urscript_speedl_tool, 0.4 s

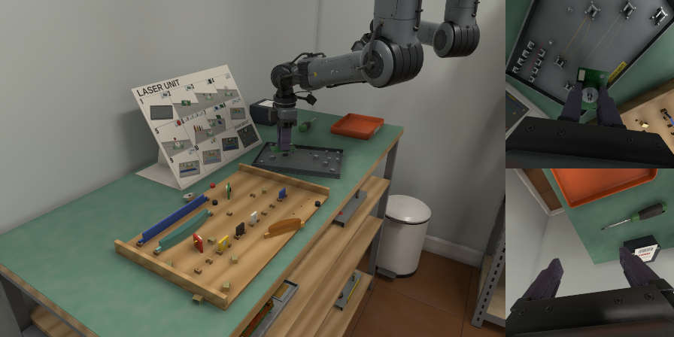R 386 296 1472, -36 88 31, -65 0 -76, 94. L 93 426 1041, 0 100 0, 19 0 -98, 27. Base. Camera 499, 0 44 90, 100 0 0

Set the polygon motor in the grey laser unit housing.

speedl(in_tool([0.000, 0.000, 0.000, 0.00, 0.00, 0.00]), a=5) # right
rq_move(0) # right
speedl(in_tool([0.173, -0.159, 0.014, 0.00, -0.02, 0.93]), a=5) # left
rq_move(255) # left
set_base([0.000, 0.000, 0.000])
